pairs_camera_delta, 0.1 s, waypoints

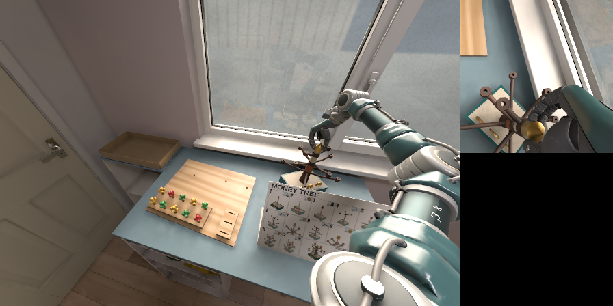R 403 -27 692, 16 92 36, -41 -27 87, 24, tips 15 28 124, 24 65 125, 6 69 125, -10 40 61, -21 39 55. Base. Head -30 40. Camera 1615, 0 -76 -64

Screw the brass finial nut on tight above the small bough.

position x=+0 y=+0 z=+1 rotation rx=+0.5 ry=+22.9 rz=+18.6 grip=-15 thumb thumb_x=+3 thumb_y=+21 thumb_z=-7 index index_x=-2 index_y=-9 index_z=-3 middle middle_x=+0 middle_y=-11 middle_z=-4 ring ring_x=+0 ring_y=+0 ring_z=-2 little little_x=+1 little_y=+0 little_z=+0 | base forward=+0 left=-1 turn_left=+0.0 | head pan=+0.4 tilt=+0.0
